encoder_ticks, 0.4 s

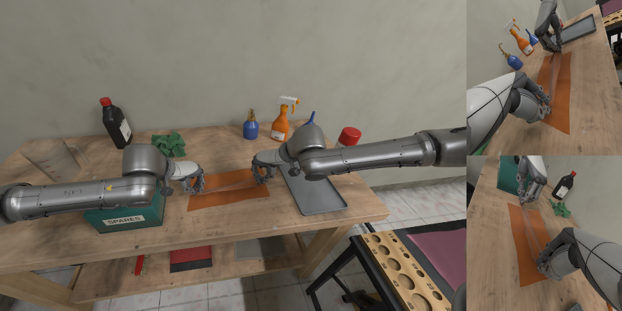R joints 67 71 -87 127 54 -36 34, 561 -174 216, 0 0 -100, 61 79 0, 0, tips 18 45 133, 26 56 135, 7 57 135, -11 47 60. L joints 58 55 -73 129 45 -56 43, 542 64 219, 0 0 -100, -62 78 0, 0, tips 19 -50 132, 27 -61 136, 6 -55 132, -11 -47 60. Torso joints 750. Base. Head -8 42. Camera 139 -12 734, 73 -10 -67, -14 -99 0
2813,2857,1057,3496,2659,1638,2436,0,18,45,133,26,56,135,7,57,135,-11,47,60,2713,2669,1216,3517,2563,1413,2532,0,19,-50,132,27,-61,136,6,-55,132,-11,-47,60,750,0,0,2048,1958,2526

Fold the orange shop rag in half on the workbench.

2775,2856,1061,3506,2607,1637,2457,0,19,59,127,24,49,132,6,49,131,-11,47,60,2682,2661,1207,3526,2519,1410,2543,0,19,-60,127,24,-50,132,6,-53,132,-11,-47,60,750,0,0,2048,1958,2526
